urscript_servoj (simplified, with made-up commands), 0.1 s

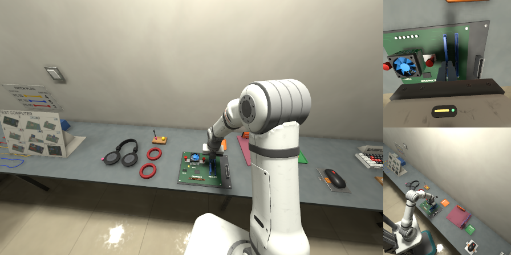R joints -34 30 119 0 30 15, 439 253 70, 0 0 -100, 32 -95 0, 3. Torso joints 518. Head 24 43. Camera -1 184 735, 67 30 -68, 41 -91 0
servoj([-0.5887, 0.5321, 2.0781, 0.0004, 0.5312, 0.2636])
rq_move(248)
set_torso([0.518])
set_head([0.4206, 0.7479])

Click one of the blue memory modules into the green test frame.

rq_move(255)
